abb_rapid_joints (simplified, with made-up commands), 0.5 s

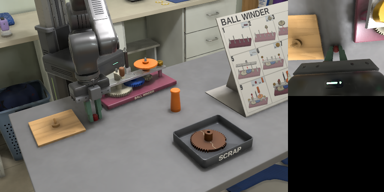R joints 33 51 77 0 52 -15, 492 -360 15, 0 0 -100, 32 95 0, 18. Torso joints 487. Camera 1176 -895 543, -58 65 -48, 77 63 -7
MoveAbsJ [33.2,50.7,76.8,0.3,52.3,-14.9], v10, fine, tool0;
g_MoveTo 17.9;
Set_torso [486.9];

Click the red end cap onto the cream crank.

MoveAbsJ [31.0,43.4,80.3,0.3,56.1,-12.7], v150, fine, tool0;
g_MoveTo 0.0;
